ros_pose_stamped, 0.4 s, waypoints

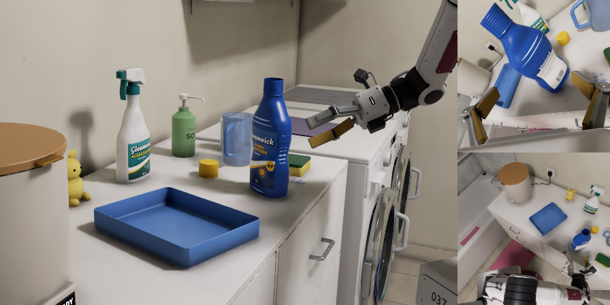R 135 -516 1004, 86 -30 -42, -49 -72 -48, 144. Camera 812 635 1322, -38 -89 -26, -92 38 3
pose: {position: {x: 0.1355, y: -0.5160, z: 1.0044}, orientation: {x: -0.760, y: 0.367, z: -0.533, w: 0.062}}
gripper: {position: 0.1439}

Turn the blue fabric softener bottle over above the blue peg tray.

pose: {position: {x: 0.1037, y: -0.5707, z: 1.0055}, orientation: {x: -0.835, y: 0.068, z: -0.545, w: 0.021}}
